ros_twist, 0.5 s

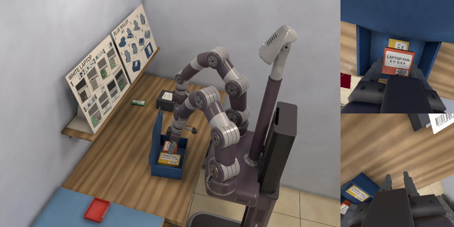R 391 -320 935, 2 -1 -100, -36 -93 0, 35. L 350 -38 908, 17 2 -99, 12 -99 0, 73. Base. Camera 30 1230 2174, 20 -75 -62, -96 -29 4

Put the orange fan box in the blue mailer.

right_twist: {linear: {x: 0.000, y: 0.000, z: 0.000}, angular: {x: 0.00, y: 0.00, z: 0.00}}
right_gripper: {position: 0.035}
left_twist: {linear: {x: 0.002, y: 0.001, z: -0.119}, angular: {x: 0.00, y: 0.00, z: 0.00}}
left_gripper: {position: 0.069}
cmd_vel: {linear: {x: 0.000, y: 0.000}, angular: {z: 0.000}}
